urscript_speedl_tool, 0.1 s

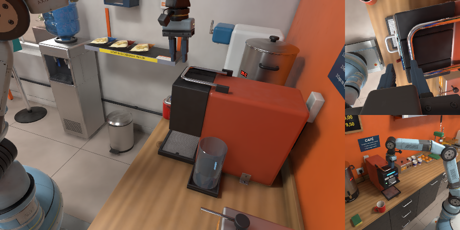R 40 241 693, 11 99 -4, 94 -11 -32, 30. Camera 1542, 4 57 82, 100 -7 0

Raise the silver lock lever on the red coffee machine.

speedl(in_tool([0.003, 0.066, 0.081, 0.35, -0.04, 0.02]), a=5)
rq_move(174)
